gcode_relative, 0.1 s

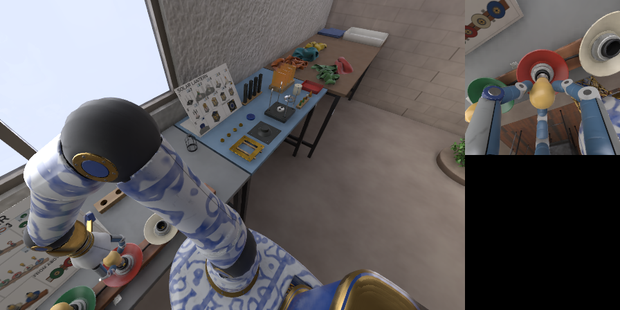R 357 216 970, 1 0 -100, -82 -57 -1, 37, tips 0 -26 146, 22 13 146, -23 13 146. Base. Camera -12 90 1601, 40 -51 -76, -78 -62 0

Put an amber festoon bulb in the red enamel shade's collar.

G91 G1 X0.8 Y-0.4 Z-3.6 A0.0 B0.0 C0.0 S21.9
